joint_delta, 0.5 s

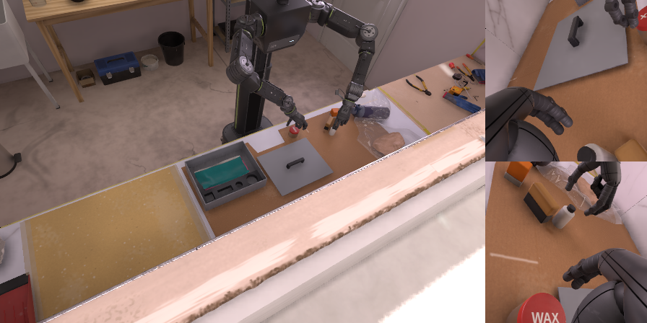R joints 91 39 -129 107 43 -22 50, 477 -91 78, 0 0 -100, 63 78 0, 76, tips 13 -5 105, 20 84 106, 5 83 105, -8 34 56, -18 33 50. L joints 86 37 -118 84 96 -22 -10, 567 118 87, 0 0 -100, -59 80 0, 53, tips 12 -6 105, 20 -72 106, 6 -72 105, -8 -34 56, -17 -33 50. Torso joints 838. Base. Camera 1208 -922 1248, -46 32 -83, 48 87 7

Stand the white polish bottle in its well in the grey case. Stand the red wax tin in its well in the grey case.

R437500529467450506508495t500504500i500499500m500497500r500500500l499500500 L444481517451512518455488t500494500i500504500m500504500r500500499l500500499
